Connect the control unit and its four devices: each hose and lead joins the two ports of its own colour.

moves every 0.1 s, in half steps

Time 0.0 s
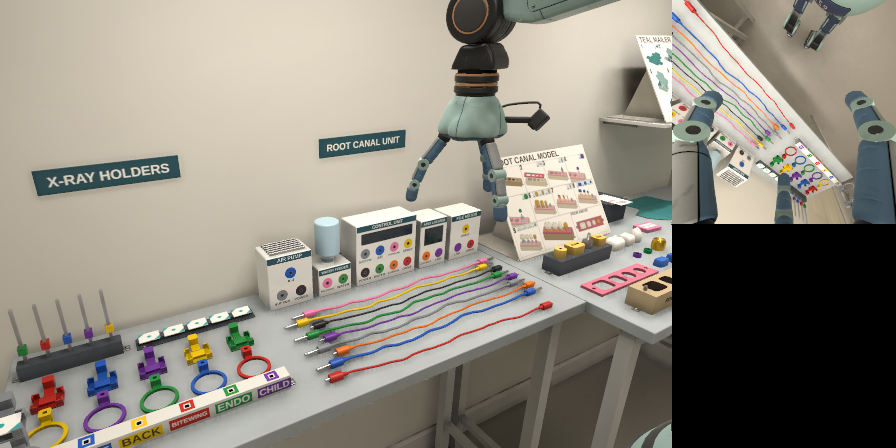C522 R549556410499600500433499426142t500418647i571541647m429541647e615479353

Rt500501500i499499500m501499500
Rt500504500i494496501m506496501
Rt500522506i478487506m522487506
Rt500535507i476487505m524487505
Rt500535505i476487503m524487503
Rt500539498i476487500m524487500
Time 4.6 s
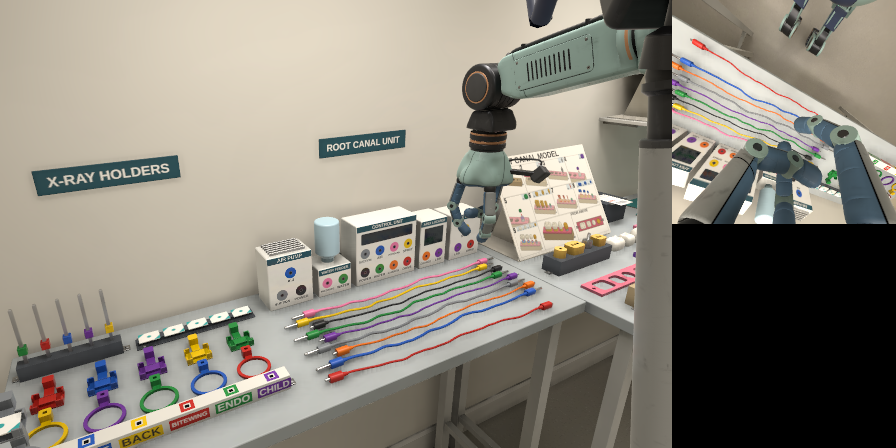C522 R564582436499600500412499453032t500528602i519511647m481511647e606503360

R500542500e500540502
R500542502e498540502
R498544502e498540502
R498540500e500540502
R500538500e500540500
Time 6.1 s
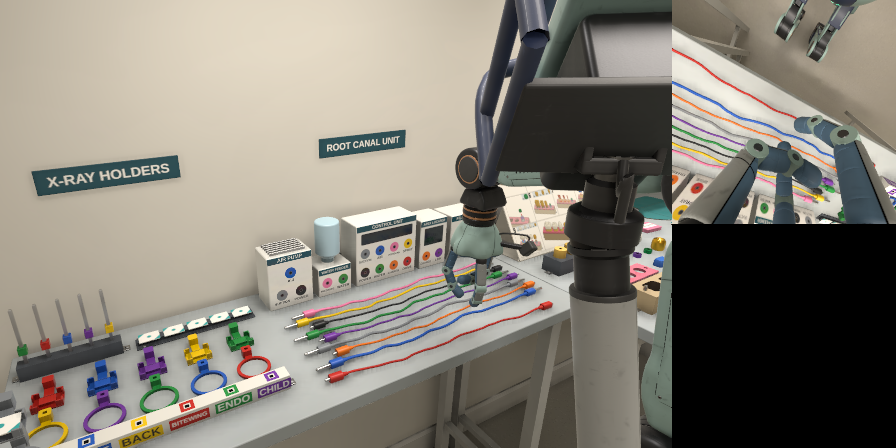C522 R564615436499600500412499453032t500528602i519511647m481511647e606537361

R500536498e502542498
R502530500e502540498
R502522500e502530498
R500514498e502514498
hold
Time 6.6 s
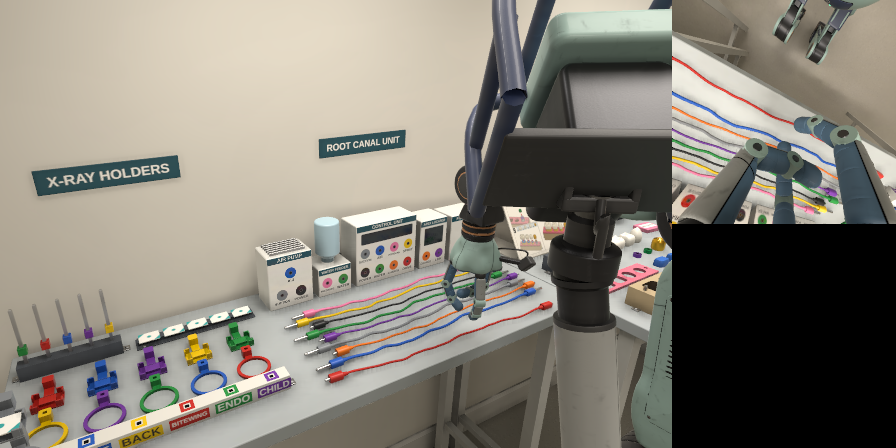C522 R564621436499600500412499453032t500528602i519511647m481511647e606546360

R500502500
hold
hold
R482502504497500505500
R462500506494500510500
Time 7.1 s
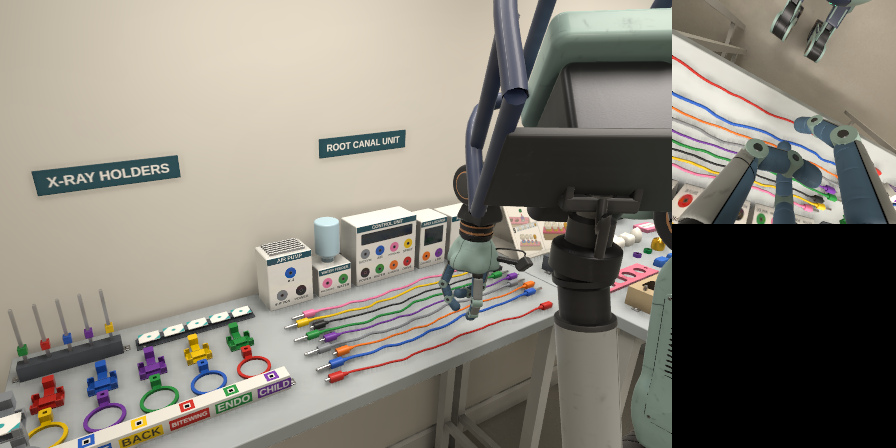C522 R562621436497600498412496453032t500528602i519511647m481511647e606546361

R441502509493500514500
R424502509492502518500
R408502512488502521500
R397502515487502523500
R392504514487502525500
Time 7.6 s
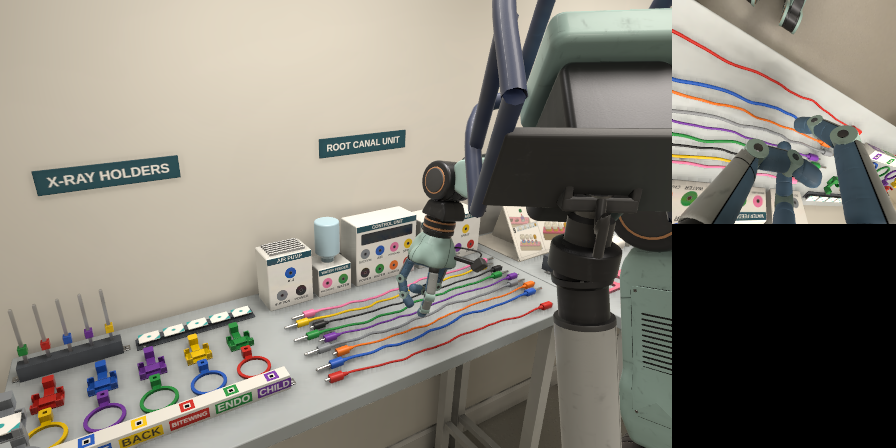C522 R541622439482598490413479455032t500528602i519511647m481511647e600547373

R394504513487502525500
R392506514487500525500
R392508514489500525500
R392510514489502525500
R394512513487502525500
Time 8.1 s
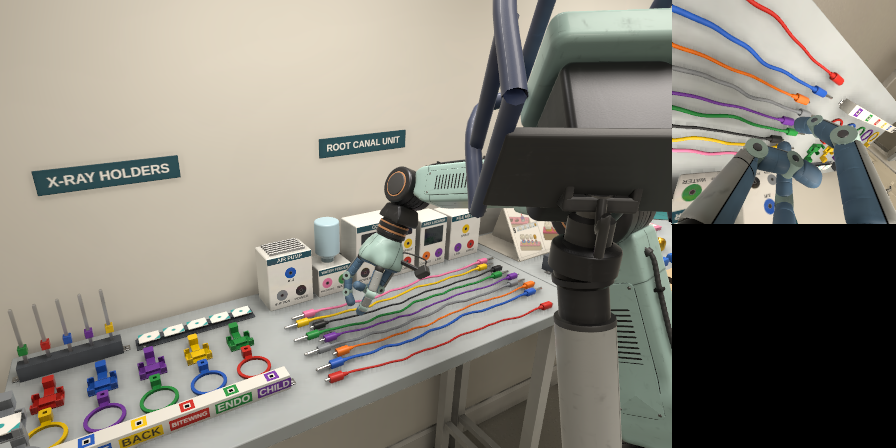C522 R508623443459589479420454461032t500528602i519511647m481511647e589553387

R403518514489502525500
R414520511491502523500
R434522509494502518500
R456522506496500511500
R476520503497500507500
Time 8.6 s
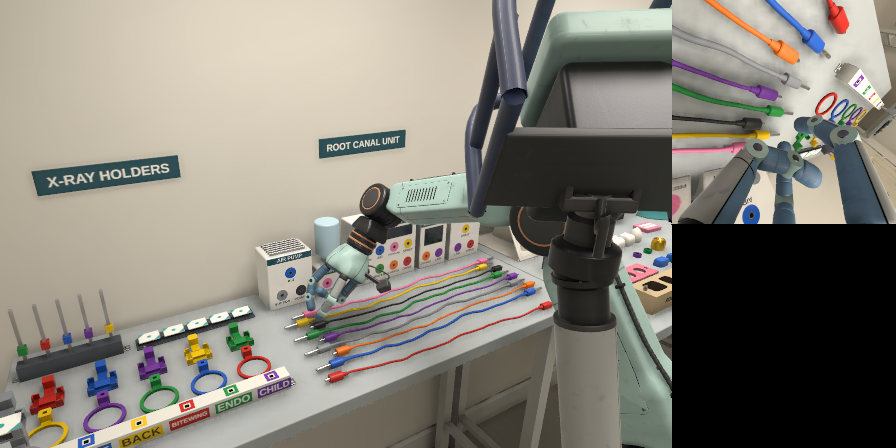C522 R490629445447580474428440465032t500528602i519511647m481511647e579560397

R490516502
R498508500
hold
R500500500
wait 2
R500518500500494500500
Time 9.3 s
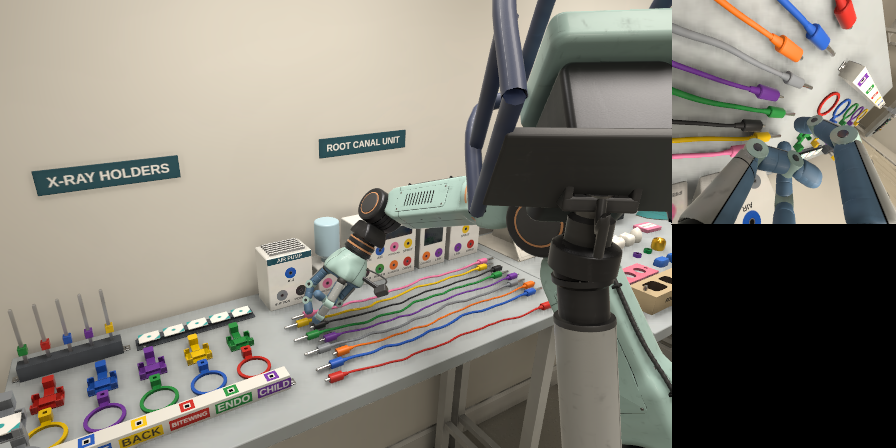C522 R489630446446580474428440465032t500528602i519511647m481511647e579560398

R500534502500488500500
R501540504
R500536502500496500500
R500528500
R500520500
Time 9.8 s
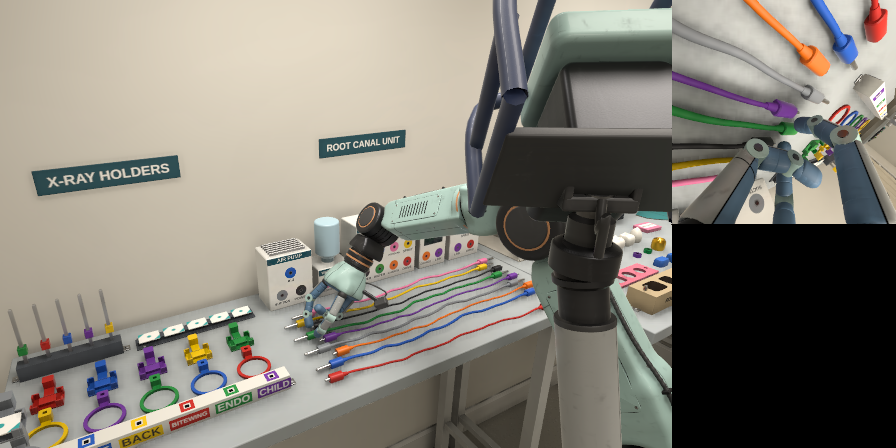C522 R489639446448580470431440461032t500528602i519511647m481511647e576563401

R500510500
R500504500
hold
Rm500499500
Rm501498500
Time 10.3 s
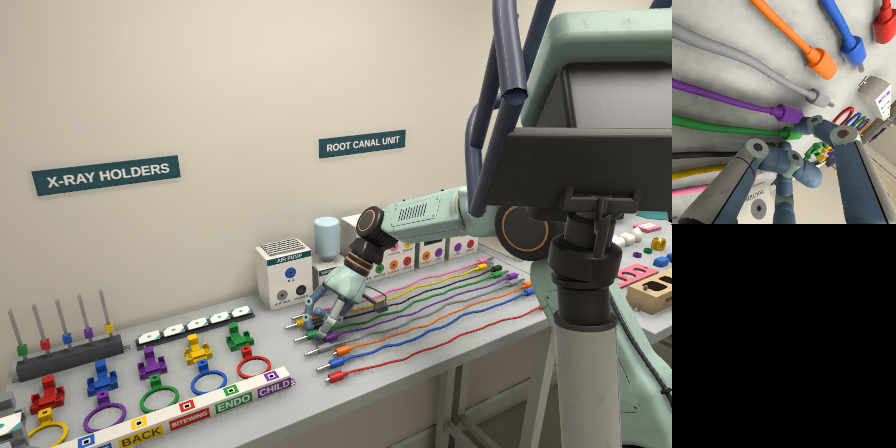C522 R489641446448580470431440461032t500528602i519511647m482511647e576563401

hold
Rm501498500
Rm500498500
R500502500
R500504500m499501500
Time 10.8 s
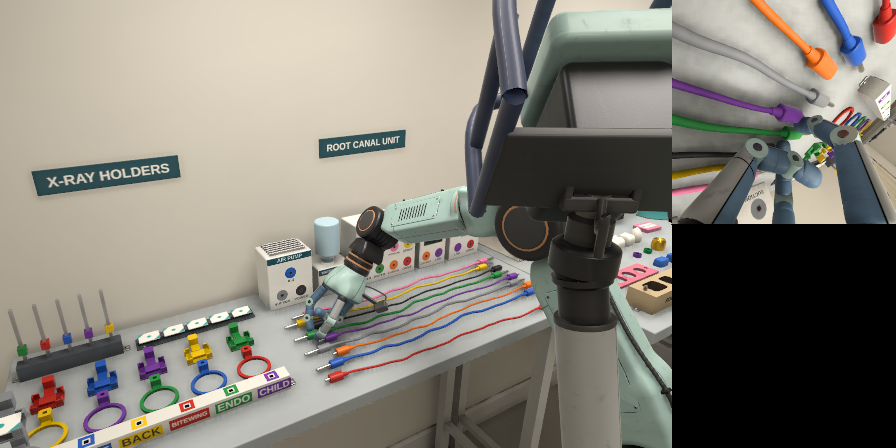C522 R489641446448580470431440461030t500528602i519511647m483509647e576563401

Rm499502500
Rm498503500
Rm499501500
hold
Rm501499500
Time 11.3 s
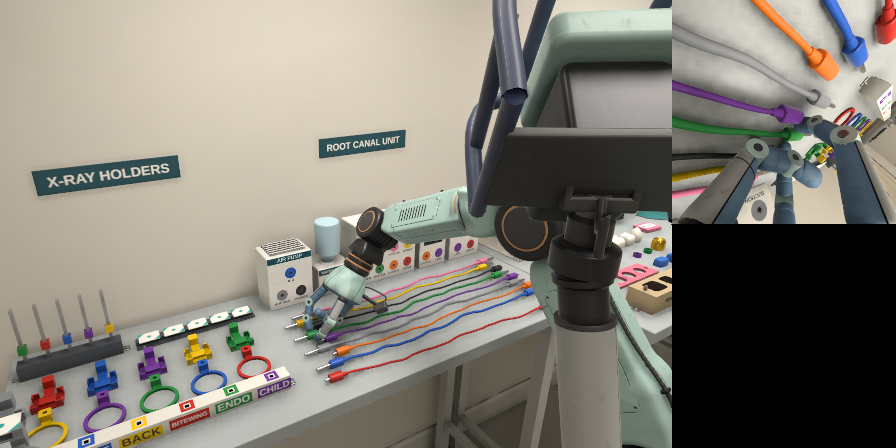C522 R489641446448580470431440461032t500528602i519511647m481511647e576563401

Ri495497500m505497500
Ri484490494m516491494
Ri484490493m516490493
Ri483489491m517490491
Ri481491488m519491489
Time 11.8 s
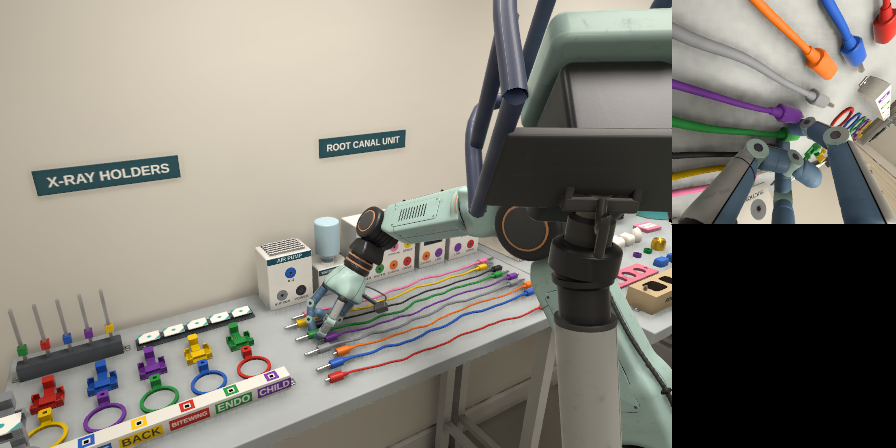C522 R489641446447580470431440461021t500528602i513505645m487505645e576563401

hold
Ri481494489m518494490
hold
hold
Ri482495490
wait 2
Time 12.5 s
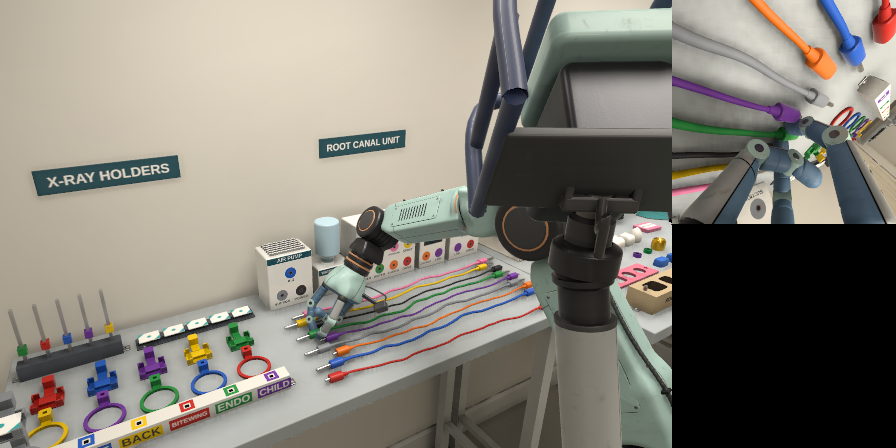C522 R489641446447580470431440461020t500528602i512503645m487504645e576563401

R502494500
R502480500
R502458500
R505442497500504500500
R508424492500512500500
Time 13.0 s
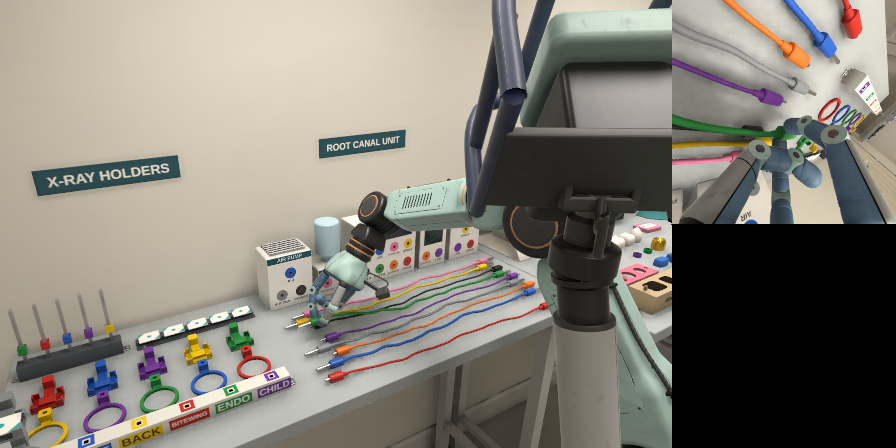C522 R490630445447580472430440462020t500528602i512501644m487501645e578561399

R512410491500524500500
R518404490500536498500
R523402491500544498500
R527410494500552500500
R529424500500556500500
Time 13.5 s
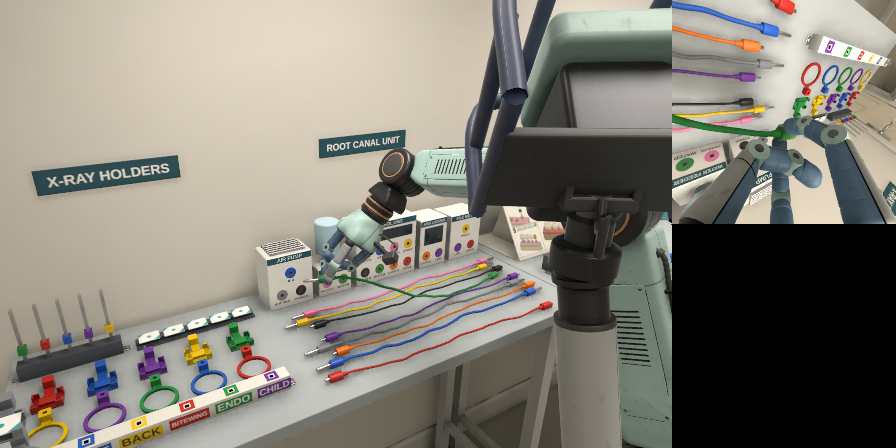C522 R496605444440580494420440493020t500528602i512501644m487501645e590552384

R530438506500558500500
R531454511500560500500
R531470518500560498500
R530482524500562498500
R529500530500562500500
